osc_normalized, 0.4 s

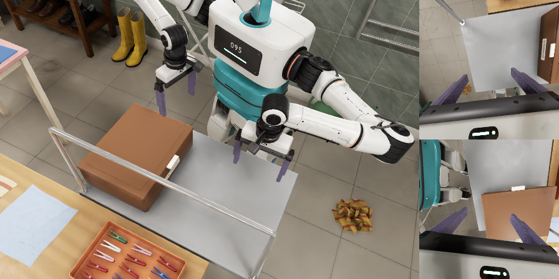R 345 -70 258, 1 0 -100, 100 8 1, 128. L 341 294 250, 0 0 -100, 34 -94 0, 128. Base. Camera 829 547 1066, -44 -42 -79, -72 69 4

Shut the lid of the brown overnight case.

[-0.039, -0.042, 0.025, 0.022, -0.003, -0.020, -1.00, -0.006, -0.003, 0.010, 0.000, 0.000, 0.000, -1.00, 0.000, 0.000, 0.000]
